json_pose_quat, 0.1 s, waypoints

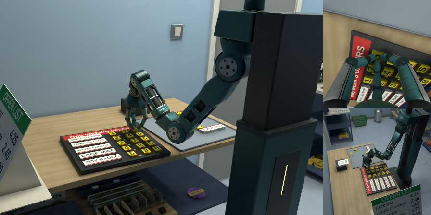R 511 132 832, 0 0 -100, -96 27 0, 12, tips 0 -14 152, 14 8 153, -11 7 153. Base. Camera -674 781 1377, 79 -52 -32, -54 -84 5
{"arm": {"position": [0.511, 0.132, 0.832], "rotation": [0.002, -0.606, 0.795, -0.001], "gripper": 0.012, "thumb": [0.000, -0.014, 0.152], "index": [0.014, 0.008, 0.153], "middle": [-0.011, 0.007, 0.153]}, "base": [0.000, 0.000, 0.000]}

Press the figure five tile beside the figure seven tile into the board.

{"arm": {"gripper": 0.002, "thumb": [0.000, -0.009, 0.152], "index": [0.009, 0.005, 0.153], "middle": [-0.006, 0.004, 0.153]}}
